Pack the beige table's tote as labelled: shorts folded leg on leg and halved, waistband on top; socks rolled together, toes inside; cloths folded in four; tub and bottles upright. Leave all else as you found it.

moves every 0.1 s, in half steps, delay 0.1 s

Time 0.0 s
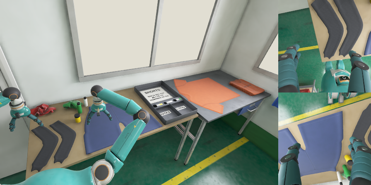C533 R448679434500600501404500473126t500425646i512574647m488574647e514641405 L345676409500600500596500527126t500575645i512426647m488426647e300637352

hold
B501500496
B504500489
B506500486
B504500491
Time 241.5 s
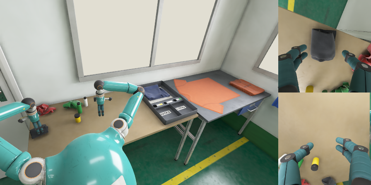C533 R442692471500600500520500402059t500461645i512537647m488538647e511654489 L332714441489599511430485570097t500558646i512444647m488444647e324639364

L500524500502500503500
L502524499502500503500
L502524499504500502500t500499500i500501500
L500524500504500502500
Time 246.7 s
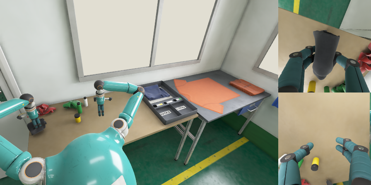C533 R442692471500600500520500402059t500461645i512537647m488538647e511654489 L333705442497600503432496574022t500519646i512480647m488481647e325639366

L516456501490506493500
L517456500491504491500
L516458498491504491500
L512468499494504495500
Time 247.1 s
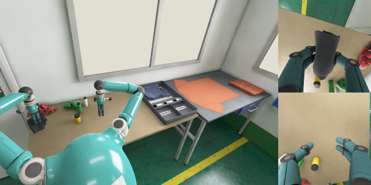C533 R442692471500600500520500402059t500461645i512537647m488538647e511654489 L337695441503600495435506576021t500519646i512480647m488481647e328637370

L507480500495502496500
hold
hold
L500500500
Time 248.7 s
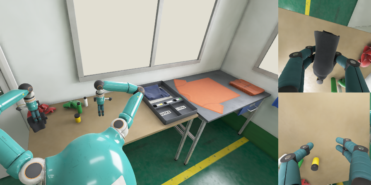C533 R442692471500600500520500402059t500461645i512537647m488538647e511655489 L338692441505600493436509577021t500519646i512480647m488481647e329636371

hold
hold
hold
hold
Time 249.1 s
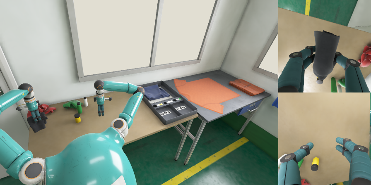C533 R442692471500600500520500402059t500461645i512537647m488538647e511655489 L338692441505600493436509577021t500519646i512480647m488481647e329636371

hold
L503498500
L516492501500498500500
L531482502500496500500i500501500
L548472505502494499500i500503500m500502500
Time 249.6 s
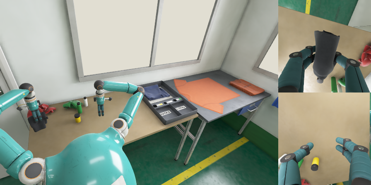C533 R442692471500600500520500402059t500461645i512537647m488538647e511655489 L341691441505600493435508576021t500519646i512480647m488481647e330634371

L564466506502492499500t500497500i500505500m500504500e510492510
L571470505500492500500t500496498i500503499m500503499
L574478506500490500500t500492497i500505498m500505498
L577488503500488500500t500491497i500506498m500506498e513494518
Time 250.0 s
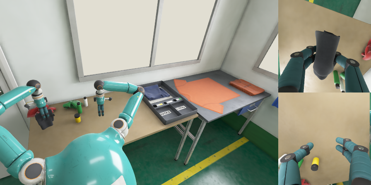C533 R442692471500600500520500402059t500461645i512537647m488538647e511655489 L356684442505600494430508571018t500518645i512482647m488483646e334631374

L578496502499484498500e507506522
L577500503500482497500e508508524
L578500502500480497500e512506526
L578500502499480498500e519498526
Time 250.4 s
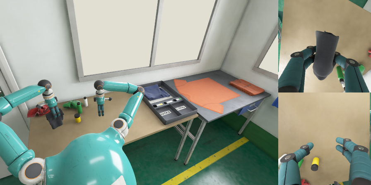C533 R442692471500600500520500402059t500461645i512537647m488538647e511655489 L373684443507600495421508561015t500516645i512483646m488484646e336632379

L576500502500482500500e520496527
L557500500500486500500e514502522
L533500501e506506515
L514500499499496498500e502504506
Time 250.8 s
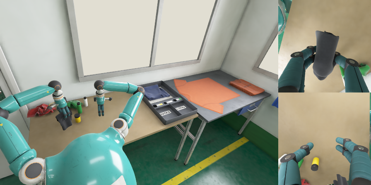C533 R442692471500600500520500402059t500461645i512537647m488538647e511655489 L386684443507600496415508553015t500516645i512483646m488484646e340632384

Le500500500
L500500500502500499500
hold
L500500500500500500500
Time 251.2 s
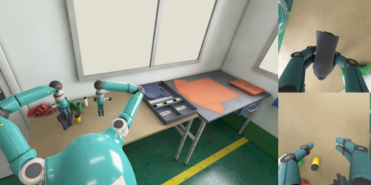C533 R442692471500600500520500402059t500461645i512537647m488538647e511654489 L387684443508600496415509552015t500516645i512483646m488484646e339632384

hold
hold
hold
hold
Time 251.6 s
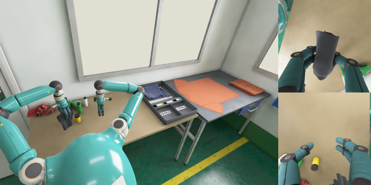C533 R442692471500600500520500402059t500461645i512537647m488538647e511654489 L387684443508600496415509552015t500516645i512483646m488484646e339632384

hold
B500498499
B500495497
B500493495
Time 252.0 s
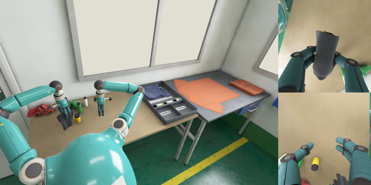C533 R443692471500600500519500402059t500461645i512537647m488538647e512654489 L387684443508600496415509552015t500516645i512483646m488484646e340632385

B500491494
B500488493
B500486491
B500484489
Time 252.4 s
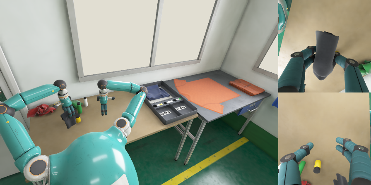C533 R449692475500600500517500401059t500461645i512537647m488538647e519654491 L393684448508600496416509554015t500516645i512483646m488484646e345632391

B500481488
B500479487
B500477486
B500475484
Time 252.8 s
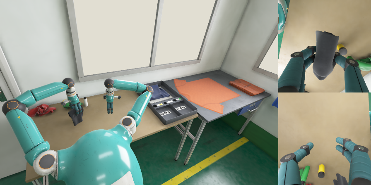C533 R463692482500600500513500401059t500461645i512537647m488538647e531654494 L406684457507600495419509558015t500516645i512483646m488484646e353632401

B500474483
B499472482
B499470480
B500468479
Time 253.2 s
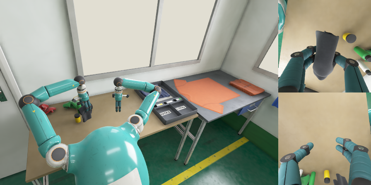C533 R478692488500600500508500400059t500461645i512537647m488538647e549654497 L419684466507600495422509562015t500516645i512483646m488484646e366632414

B500467479
B499466478
B499465477
B500464477
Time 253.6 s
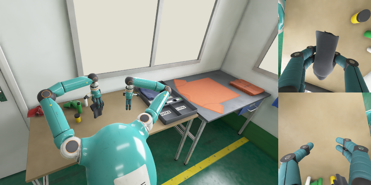C533 R498692495500600500501500400059t500461645i512537647m488538647e570654499 L439684478507600494426509567015t500516645i512483646m488484646e381632429

B500463477
B499462476
B499461475
B499461474
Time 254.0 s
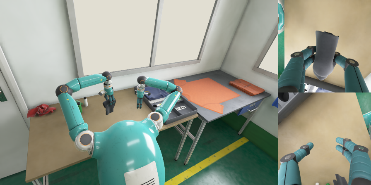C533 R522692502500600500493500400059t500461645i512537647m488538647e593654501 L461684489506600494432509572015t500516645i512483646m488484646e400632445

B499461474
B500461475
B500460475
B499461475
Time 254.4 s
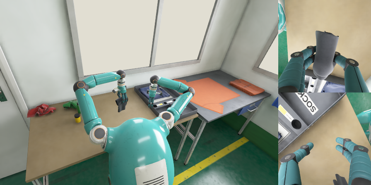C533 R546692507500600500485500401059t500461645i512537647m488538647e618654500 L485684499506600493438509578015t500516645i512483646m488484646e421632460

B499461475
B499462475
B500462476
B500463477
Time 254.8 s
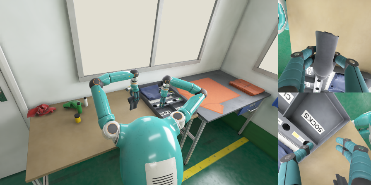C533 R571692509500600500478500402059t500461645i512537647m488538647e642654497 L509684506505600493444509582015t500516645i512483646m488484646e442632472

B499464477
B499465477
B500466478
B500468479
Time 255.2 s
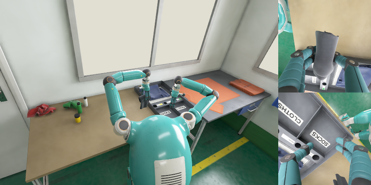C533 R596692510500600500470500405059t500461645i512537647m488538647e663654493 L534684512505600493450509586015t500516645i512483646m488484646e462632482

B500469480
B499471482
B499473483
B500474483
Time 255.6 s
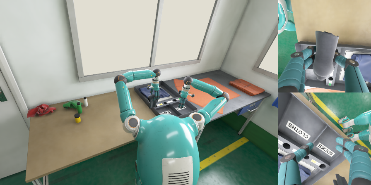C533 R612692510500600500466500406059t500461645i512537647m488538647e681654489 L551684515504600492455509589015t500516645i512483646m488484646e480632489

B500476484
B500478486
B500481488
B500483489
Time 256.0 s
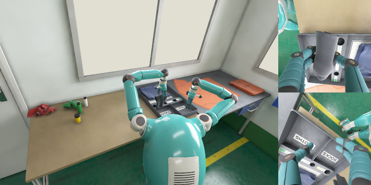C533 R627692509500600500461500408059t500461645i512537647m488538647e694654485 L565684516504600492459509591015t500516645i512483646m488484646e493632494

B500485490
B500487491
B500489493
B500491495
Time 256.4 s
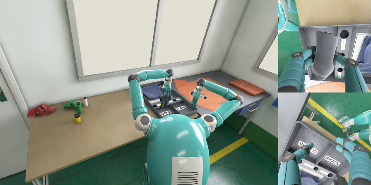C533 R635692508500600500459500409059t500461645i512537647m488538647e702654482 L574684517504600492461509592015t500516645i512483646m488484646e502632497

B500494496
hold
hold
hold
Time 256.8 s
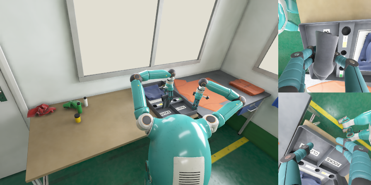C533 R637692508500600500458500409059t500461645i512537647m488538647e704654481 L576684517504600492462509592015t500516645i512483646m488484646e504632498

hold
hold
hold
hold
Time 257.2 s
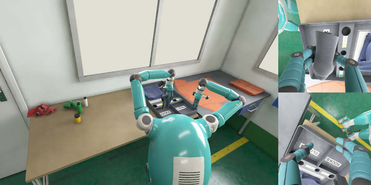C533 R637692508500600500458500409059t500461645i512537647m488538647e704654481 L576684517504600492462509592015t500516645i512483646m488484646e504632498

hold
hold
hold
hold
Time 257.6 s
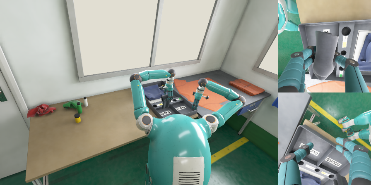C533 R637692508500600500458500409059t500461645i512537647m488538647e704654481 L576684517504600492462509592015t500516645i512483646m488484646e504632498

hold
hold
hold
hold
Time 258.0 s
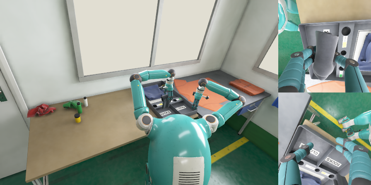C533 R637692508500600500458500409059t500461645i512537647m488538647e704654481 L576684517504600492462509592015t500516645i512483646m488484646e504632498

L500506503500498500500
L500516507
L498526511500496500500
L498532514497494500500
L499534513497492500500
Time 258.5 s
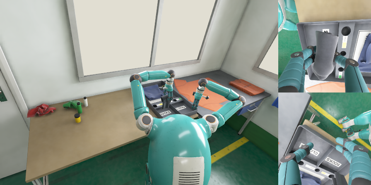C533 R637692508500600500458500409059t500461645i512537647m488538647e704654481 L576688519504600492459509591015t500516645i512483646m488484646e503635499

L501534512500492500500
L500536507500494500500
L502536506499494498500
L501536504
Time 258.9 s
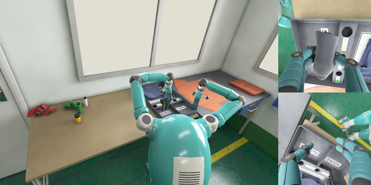C533 R637692508500600500458500409059t500461645i512537647m488538647e704654481 L576697521505599491454510588015t500516645i512483646m488484646e503638501

L501536502497498500500
L501536502496500498500
L501536502
L500536500496500498500
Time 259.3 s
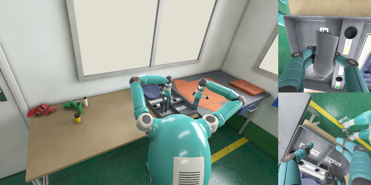C533 R637692508500600500458500409059t500461645i512537647m488538647e704654481 L577704522506599489454513588015t500516645i512483646m488484646e503642503

L503536498493500498500
L506532491492500496500
L508530484491500494500
L510528480490500493500
